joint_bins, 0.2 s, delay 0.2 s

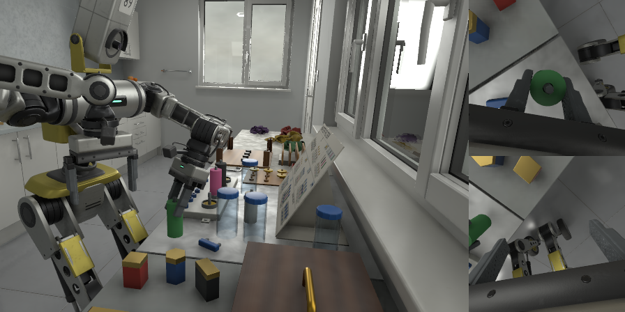R joints 129 58 -125 123 -74 79 -106, 361 -239 181, 0 0 -100, -30 -95 0, 110. L joints 67 10 -71 85 84 -85 -46, 411 -79 95, -18 -38 -91, -91 42 0, 39. Torso joints 326. Base. Camera 895 -660 420, -46 85 -24, 87 49 3

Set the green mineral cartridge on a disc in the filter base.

128 128 128 128 128 128 128 255 128 157 134 156 136 126 140 66 129 128 128 128
